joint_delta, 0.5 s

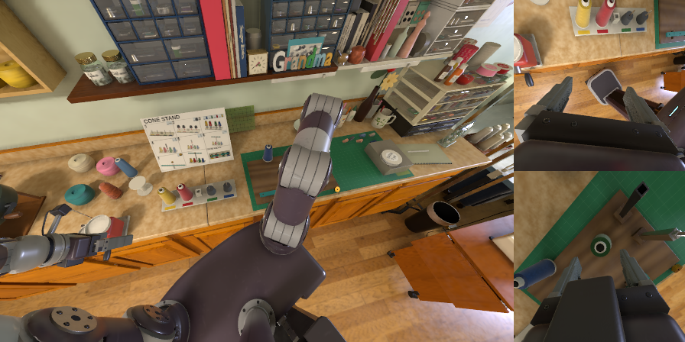R joints 60 26 44 75 0 15 0, 308 -611 139, 17 -29 -94, -86 -51 0, 74. L joints 25 12 5 127 37 45 83, 360 222 279, 13 -41 -90, -69 -69 22, 94. Torso joints 879. Base. Head -38 56. Camera -3 -45 828, 44 -35 -83, -62 -79 0

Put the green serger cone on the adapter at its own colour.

R506599485425509490490490 L501500500500500500499500 B500500500
